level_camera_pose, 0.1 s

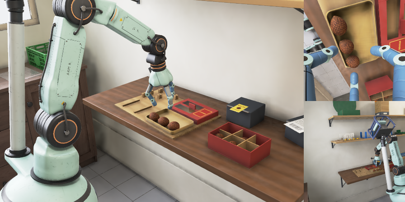R 24 557 1230, 13 99 8, 99 -12 -12, 69, tips 0 -43 146, 37 21 146, -37 21 146. Base. Camera 675, -2 41 91, 100 5 0
R506639557513599508599488488069t500500500i500500500m500500500 B500500500

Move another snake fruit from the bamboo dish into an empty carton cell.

R499641564499600500599501487070i501499500m499499500
